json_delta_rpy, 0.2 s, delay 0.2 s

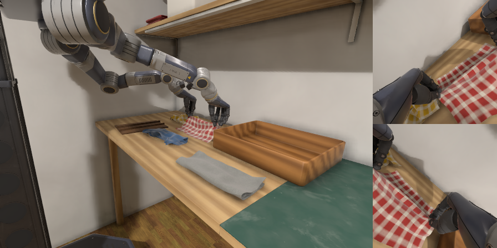R 628 -79 832, 3 1 -100, 99 11 4, 0, tips 13 35 125, 19 47 124, 5 50 125, -12 47 122, -28 49 109. L 632 134 833, 3 -1 -100, -99 11 -3, 0, tips 16 -42 125, 25 -51 126, 5 -50 126, -13 -47 121, -28 -49 109. Base. Camera 0 -721 1070, 56 78 -27, 82 -58 1

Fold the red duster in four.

{"right": {"position": {"x": 4.4, "y": 0.0, "z": 15.6}, "rotation": {"roll": 0.3, "pitch": -0.9, "yaw": 0.0}}, "left": {"position": {"x": 4.3, "y": -0.4, "z": 15.2}, "rotation": {"roll": -0.3, "pitch": -0.8, "yaw": 0.0}}}
